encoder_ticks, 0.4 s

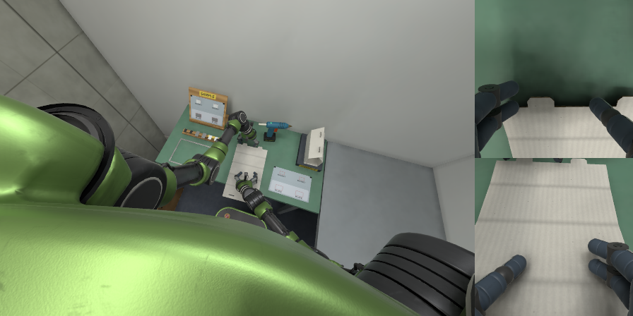R joints -54 -16 87 1 -14 113, 388 59 20, 77 6 -63, 15 -98 10, 64, tips 0 -38 145, 12 44 147, -12 44 146. L joints -4 20 62 39 -81 85, 584 117 37, 4 2 -100, -4 -100 -2, 74, tips 0 47 146, 12 -45 147, -12 -45 147. Torso joints 745. Base. Camera 89 18 927, 39 13 -91, 32 -95 0
1437,1868,3036,2055,1887,3330,64,0,-38,145,12,44,147,-12,44,146,1999,2278,2749,2495,1131,3011,74,0,47,146,12,-45,147,-12,-45,147,745,0,0,2048

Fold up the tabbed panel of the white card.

1438,1871,3020,2067,1893,3327,72,0,-45,146,12,43,147,-12,44,147,1984,2133,3042,2471,1108,3039,75,0,47,145,12,-45,147,-12,-45,147,744,0,0,2048
